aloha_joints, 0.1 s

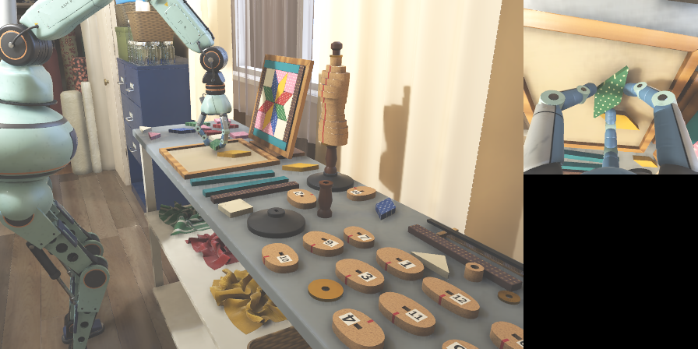R joints 28 45 89 5 39 -10, 475 -271 40, 0 -1 -100, 93 -38 0, 44, tips 0 -32 146, 26 14 147, -25 14 147. Torso joints 286. Base. Camera 25 -1521 394, 41 85 -33, 90 -44 -1
[0.494, 0.793, 1.551, 0.083, 0.688, -0.166, 0.31, 0.000, -0.032, 0.146, 0.026, 0.014, 0.147, -0.025, 0.014, 0.147, 0.286, 0.000, 0.000, 0.000]

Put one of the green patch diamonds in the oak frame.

[0.490, 0.800, 1.541, 0.082, 0.690, -0.162, 0.21, 0.000, -0.030, 0.146, 0.024, 0.013, 0.146, -0.023, 0.013, 0.146, 0.286, 0.000, 0.000, 0.000]
